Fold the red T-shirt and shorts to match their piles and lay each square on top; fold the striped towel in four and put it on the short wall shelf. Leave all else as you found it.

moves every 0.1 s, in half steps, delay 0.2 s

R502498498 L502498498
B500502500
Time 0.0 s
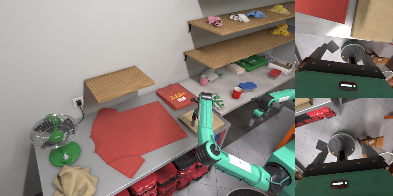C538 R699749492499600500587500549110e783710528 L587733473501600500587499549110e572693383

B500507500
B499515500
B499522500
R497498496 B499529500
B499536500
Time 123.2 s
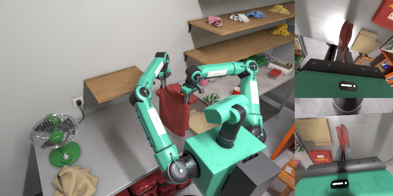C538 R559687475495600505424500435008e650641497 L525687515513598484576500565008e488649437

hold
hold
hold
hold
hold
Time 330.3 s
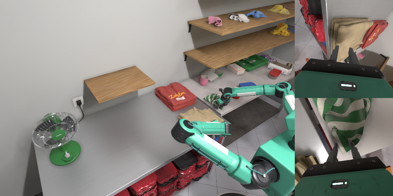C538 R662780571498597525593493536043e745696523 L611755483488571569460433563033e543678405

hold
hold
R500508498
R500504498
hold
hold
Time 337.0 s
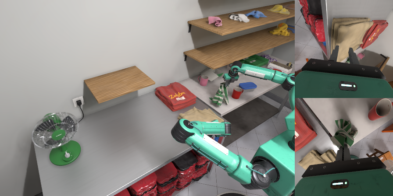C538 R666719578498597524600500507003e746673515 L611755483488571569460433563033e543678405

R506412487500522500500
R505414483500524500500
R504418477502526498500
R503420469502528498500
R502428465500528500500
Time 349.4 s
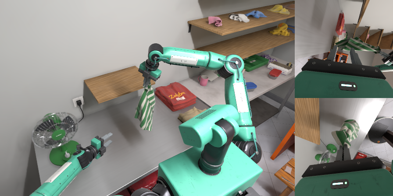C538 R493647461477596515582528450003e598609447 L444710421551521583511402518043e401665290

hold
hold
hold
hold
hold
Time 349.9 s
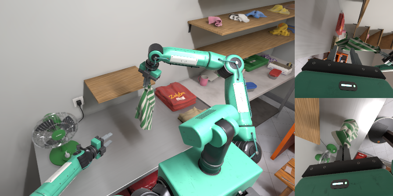C538 R493647461477596515582528450003e598609447 L444710421551521583511402518043e401665290

hold
hold
hold
hold
hold
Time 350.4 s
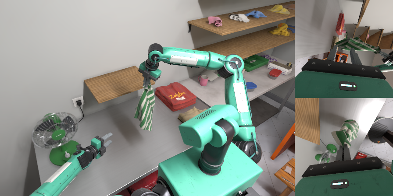C538 R493647461477596515582528450003e598609447 L444710421551521583511402518043e401665290

hold
hold
hold
hold
hold
hold
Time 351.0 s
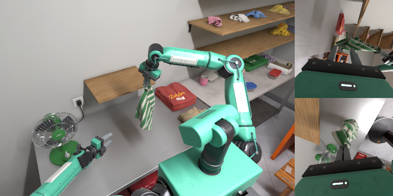C538 R493647461477596515582528450003e598609447 L444710421551521583511402518043e401665290

hold
hold
hold
hold
hold
hold
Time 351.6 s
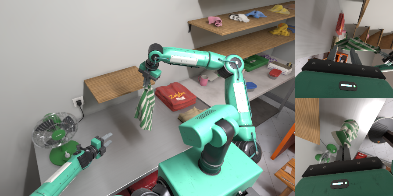C538 R493647461477596515582528450003e598609447 L444710421551521583511402518043e401665290

hold
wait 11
R504498497502492500500 L508496501492498489500
R504498497504484497500 L516496501486496478503
R504498499504482497500 L520494501484496474500
R504500501504482497500 L520496501484496474500
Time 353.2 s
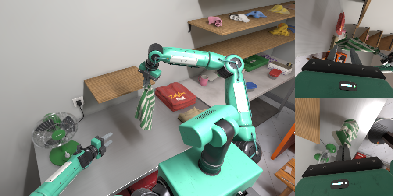C538 R493647461477596515585527455003e598610448 L446710421552521583503403523046e401664291

R504498499506480497500 L519494503484496474500
R504498497506480499500 L519496503481496473500
R504498497506482499500 L518494501481496473500
R504498499504482497500 L518494501484496474503
R504498499504480497500 L518494501484496474500
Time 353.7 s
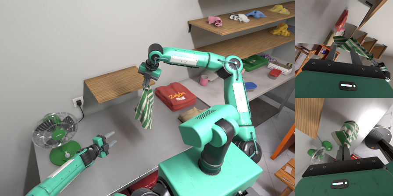C538 R493647461476596515592527472003e598611449 L450709422554521581478410538046e400660294

R504498499506480497500 L521496503484496474500
R504498499506480497500 L521494503484496474500
R504498497504480497500 L518494501483496472500
R504498497504482497500 L518494501483496472500
R504498499506482497500e496500501 L521496503484496474503
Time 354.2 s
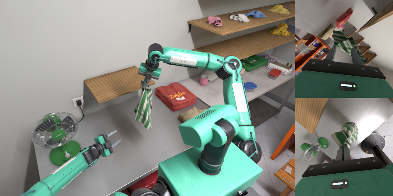C538 R493647461477596515596525489003e598613450 L454708423556520580458423548049e400659297

R504498499506480497500 L521494503484496474500e496504511
R504498497504480497500 L518494501484496474500e498510511
R504498497504482497500 L516496501482496475500e498506511
R504498499506482499500 L519494503482496475500
R504498499506480499500 L521494503484496474500
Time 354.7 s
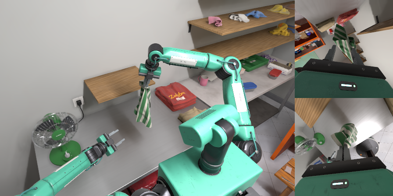C538 R493647461477596514597522507003e597613451 L458707424558518580439445557052e399659300

R504498499504480497500 L521494503484496474503e495510509
R504498499504480497500 L519494503483496472500e495510509
R502498498504480497500 L516496501483494472500e498510512
R504498497506482497500 L518494501484496474500e498512512
R504498497506482497500 L521494503484496474500e495514509
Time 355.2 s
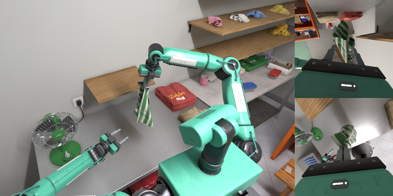C538 R493647461476596514595520525003e597615452 L463706425559516579426472561055e399661302

R506498499506480497500 L519494503484496474500e496510511
R504498499504482497500 L516494501484496476500e498504511
R504498499502490500500 L512496500490498485500e500502510
L508498499e499498506
Le499498504
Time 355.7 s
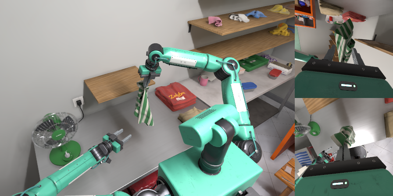C538 R493647461477596514590516541003e597616453 L467705426560514579420499560055e398663304

hold
hold
hold
hold
R506500499 L504498501
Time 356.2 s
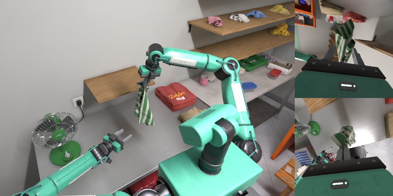C538 R493647461476596514590516541003e597616453 L467705426560514579420500560055e398664304

R506500501
hold
hold
hold
hold
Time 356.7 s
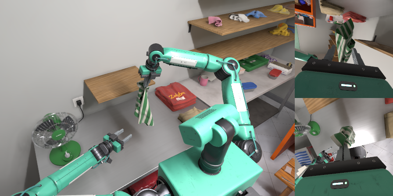C538 R494647462476596514590516541003e598616453 L467705426560514579420500560055e398664304

hold
hold
hold
hold
hold
hold
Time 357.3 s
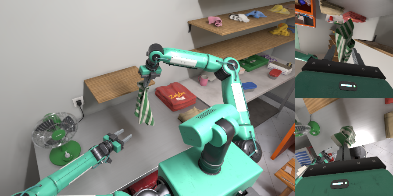C538 R493647462476596514590516541003e597616453 L467705426560514579420500560055e398664304

hold
hold
hold
hold
hold
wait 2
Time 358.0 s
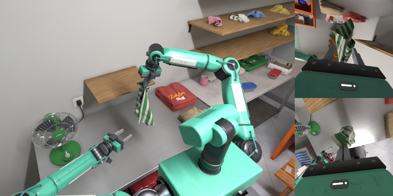C538 R493647462476596514590516541003e597616453 L467705426560514579420500560055e398664304

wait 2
R504498499496512501500
R504498497494526503500
R504496497492534503500
R504496497492534503500
R504496499493534505500
R504498499493534505500e498492490
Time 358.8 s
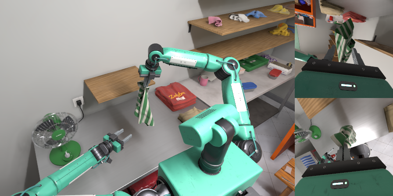C538 R493647461477596514595518526003e597615452 L467705426560514579420500560055e398664304

R506498499490534504500
R504498497490534504500
R504498497492534503500
R504498499492534503500
R504498499493534505500
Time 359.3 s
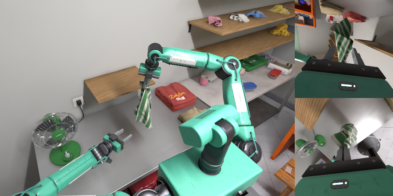C538 R493647461478597513597523494003e597613450 L467705426560514579420500560055e398664304

R504498497493534505500
R504498497492534503500e494490491
R504498497492534503500
R504498497492534503500
R504498499492534503500
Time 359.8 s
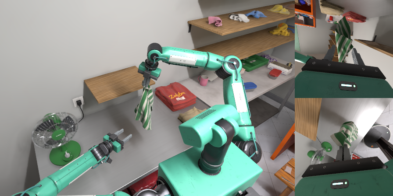C538 R494647461479597513589524462003e597611448 L467705426560514579420500560055e398664304

R504498499492534503500
R504498499493534505500
R504498499493534505500
R506498499492534503500e494490489
R504498497494534503500
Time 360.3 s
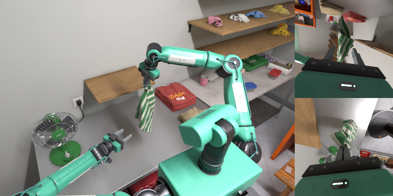C538 R493647461480597512572523434003e596609446 L467705426560514579420500560055e398664304

R504496497494534503500
R504498497492534503500
R504498499492534503500
R504498499492534503500 L504498499
R504498499492534503500
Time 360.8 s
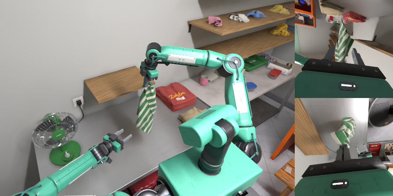C538 R493647461481597512543519412003e596606443 L467705426560514579420500560055e398664304

R504498497494534503500
R504498497494534503500
R504498499492534503500e492490489
R504498499492530503500
R504498499496520503500
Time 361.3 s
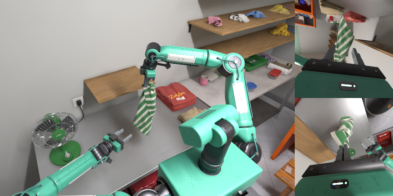C538 R493647461482598511516514402003e595604441 L467705426560514579420500560055e398664304

hold
hold
hold
hold
hold
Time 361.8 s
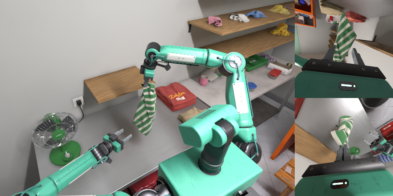C538 R493647461482598511501511401003e595603440 L467705426560514579420500560055e398664304

hold
hold
hold
hold
hold
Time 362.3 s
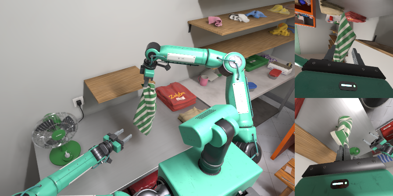C538 R493647461482598511501511401003e595603440 L467705426560514579420500560055e398664304

hold
hold
hold
hold
hold
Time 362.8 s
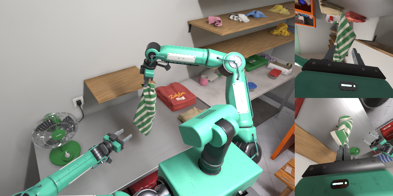C538 R493647461482598511501511401003e595603440 L467705426560514579420500560055e398664304

hold
hold
hold
hold
hold
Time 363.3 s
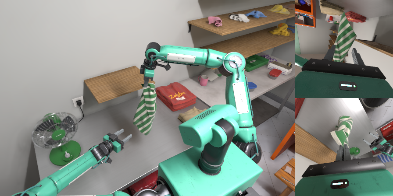C538 R493647461482598511501511401003e595603440 L467705426560514579420500560055e398664304

hold
hold
L505524505500508500500
L506548513502518500500e497500559
L507558519500522500500e498502573
